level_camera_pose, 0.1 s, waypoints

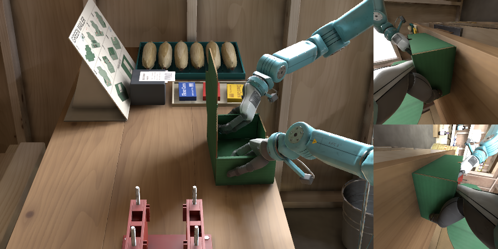R 102 730 1309, -79 61 2, 1 5 -100, 5, tips 13 37 123, 21 56 125, 4 58 123. L 114 734 1091, -78 62 -8, 5 -7 -100, 5, tips 12 -36 123, 19 -55 124, 5 -56 122. Base. Camera 772, 0 48 88, 100 0 0
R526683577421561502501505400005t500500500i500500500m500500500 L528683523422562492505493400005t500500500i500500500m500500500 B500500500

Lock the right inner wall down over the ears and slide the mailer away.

R524683577421562501503506400000t500503499i499498499m500501501 L529684523422562493504494400000t505479492i501515493m500502499
